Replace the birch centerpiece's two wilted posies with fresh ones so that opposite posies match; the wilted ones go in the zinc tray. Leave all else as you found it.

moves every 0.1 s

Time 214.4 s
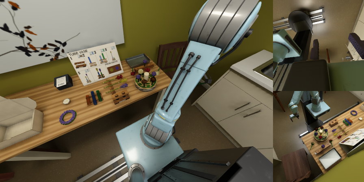C555 R595618357500600500588500547072e547520309

hold
B500496500
B500485500
B500470500
B499457500
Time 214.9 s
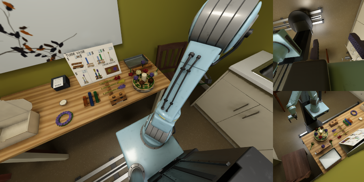C555 R595618357500600500588500547072e547520309

B499449500
B500445500
B500446500
B499451500
B499461500
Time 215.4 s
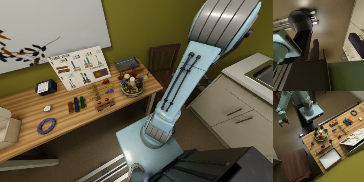C555 R595618357500600500588500547072e544520308

B500474501
B500488501
hold
hold
hold
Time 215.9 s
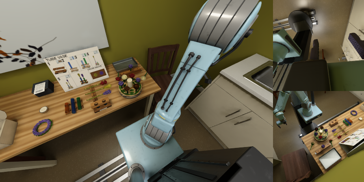C555 R595618357500600500588500547072e547520309

hold
hold
R486498499499502497460
R471496498497505494460
R459494497496507492460
